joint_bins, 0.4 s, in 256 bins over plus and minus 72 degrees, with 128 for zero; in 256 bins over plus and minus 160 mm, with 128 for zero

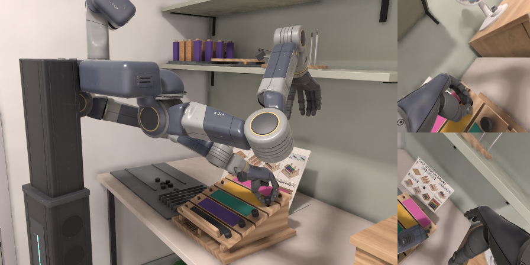R joints 82 91 -45 93 86 -98 10, 430 -426 453, 0 0 -100, 100 0 0, 96, tips 15 -12 123, 21 106 124, 4 106 125, -13 107 122, -28 104 102. L joints -39 73 -90 52 19 -62 75, 429 -346 160, 33 -8 -94, -76 57 -32, 16, tips 15 -31 124, 24 -62 125, 6 -62 125, -10 -42 56, -22 -42 51. Torso joints 620. Base. Camera -504 -848 604, 74 64 -21, 66 -75 2

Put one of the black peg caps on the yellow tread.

128 128 128 128 128 128 128 255 128 128 128 128 128 128 128 128 128 128 128 128 128 128 128 129 127 128 129 127 129 129 3 128 128 128 128 128 128 128 128 128 128 128 128 128 128 128 128 128 128 128
